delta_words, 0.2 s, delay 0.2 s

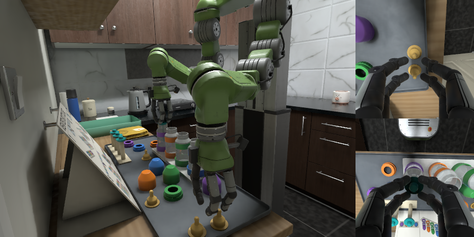R -76 201 870, 0 100 0, 52 0 -86, 13, tips 19 -15 145, 18 14 146, -18 13 145, -18 -17 147. L 62 284 407, 0 100 0, 35 0 -94, 24, tips 19 20 147, 18 -20 147, -18 -19 146, -18 20 146. Base. Camera 354, -1 22 98, 100 5 0

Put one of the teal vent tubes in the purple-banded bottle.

R right 1 down 6 tipaway 0 open 6t499494500i500505500m500506500r500498499 L right 0 open 1t500500500i500500500m500500500r500501500 B500500500
